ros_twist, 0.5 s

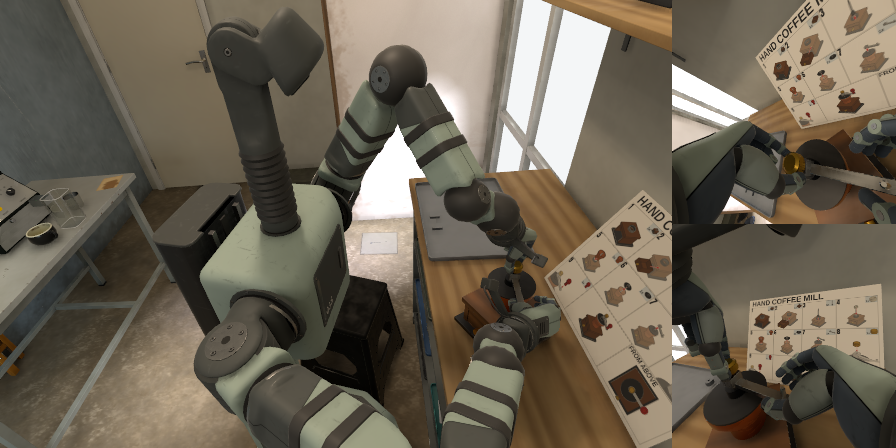R 473 104 186, -16 83 -53, 98 19 2, 30, tips 13 18 104, 18 61 105, 3 61 105, -10 61 102. L 454 176 214, -1 1 -100, -55 -84 0, 14, tips 13 -20 104, 12 -56 106, 6 -37 62, -8 -34 56. Base. Camera 328 -438 780, -30 74 -61, 95 29 -12

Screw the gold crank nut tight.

right_twist: {linear: {x: 0.000, y: 0.000, z: 0.000}, angular: {x: 0.00, y: 0.00, z: 0.00}}
right_gripper: {position: 0.030}
right_thumb: {thumb_x: 0.000, thumb_y: 0.000, thumb_z: 0.000}
right_index: {index_x: 0.000, index_y: 0.000, index_z: 0.000}
right_middle: {middle_x: 0.000, middle_y: 0.000, middle_z: 0.000}
right_ring: {ring_x: 0.000, ring_y: 0.000, ring_z: 0.000}
left_twist: {linear: {x: 0.000, y: 0.001, z: -0.001}, angular: {x: -0.01, y: 0.01, z: -1.02}}
left_gripper: {position: 0.000}
left_thumb: {thumb_x: 0.000, thumb_y: -0.016, thumb_z: -0.004}
left_index: {index_x: 0.003, index_y: 0.018, index_z: -0.006}
left_middle: {middle_x: 0.000, middle_y: 0.000, middle_z: -0.006}
left_ring: {ring_x: 0.000, ring_y: 0.000, ring_z: -0.005}
cmd_vel: {linear: {x: 0.000, y: 0.000}, angular: {z: 0.000}}
